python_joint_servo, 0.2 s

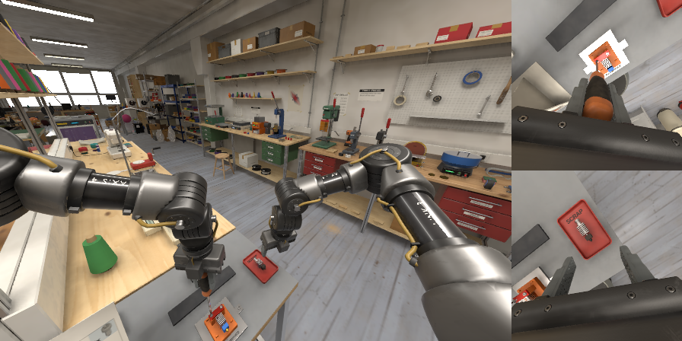R joints 107 37 -119 115 -64 -12 -14, 542 -264 146, 31 0 -95, 0 -100 0, 70. L joints 118 -4 -114 100 -60 23 -13, 461 -17 215, 0 0 -100, -45 -89 0, 29. Torso joints 841. Base. Camera 137 -35 672, 85 -33 -40, -36 -93 0
right.servo_j([1.874, 0.642, -2.075, 2.009, -1.109, -0.217, -0.249])
right.gripper.move(0.070)
left.servo_j([2.055, -0.074, -1.987, 1.739, -1.048, 0.403, -0.221])
left.gripper.move(0.029)
torso.move(0.841)
base.move(0.000, 0.000, 0.000)

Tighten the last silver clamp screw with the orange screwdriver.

right.servo_j([1.872, 0.640, -2.076, 2.008, -1.109, -0.218, -0.248])
left.servo_j([2.018, -0.060, -1.938, 1.731, -1.111, 0.381, 0.246])
left.gripper.move(0.000)
torso.move(0.842)
